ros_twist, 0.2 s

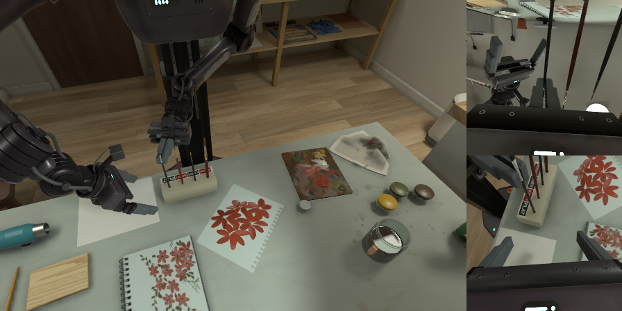R 396 -189 114, -21 52 -83, 93 37 0, 110. L 338 -121 166, 94 -33 0, 33 94 0, 3. Base. Camera 808 -70 658, -64 19 -74, 28 96 1

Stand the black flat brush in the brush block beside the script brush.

right_twist: {linear: {x: 0.000, y: 0.000, z: 0.000}, angular: {x: 0.00, y: 0.00, z: 0.00}}
right_gripper: {position: 0.110}
left_twist: {linear: {x: 0.000, y: -0.003, z: -0.021}, angular: {x: 0.00, y: 0.00, z: 0.00}}
left_gripper: {position: 0.000}
cmd_vel: {linear: {x: 0.000, y: 0.000}, angular: {z: 0.00}}
